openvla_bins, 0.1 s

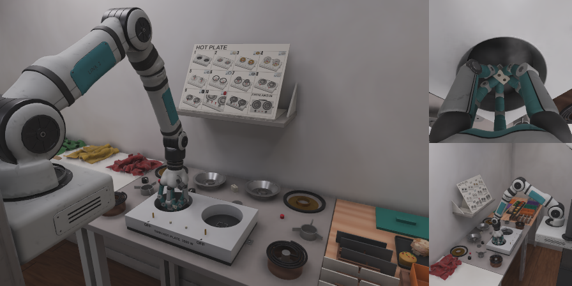R -149 235 1066, -5 97 23, -83 -17 53, 22, tips 0 -21 145, 17 -5 146, 13 18 145, -10 11 144, -11 -1 145. Base. Camera 609, -1 -94 -33

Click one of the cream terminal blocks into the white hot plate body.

128 129 128 128 128 128 12 128 120 134 139 125 138 134 137 137 122 135 136 118 125 138 128 128 128
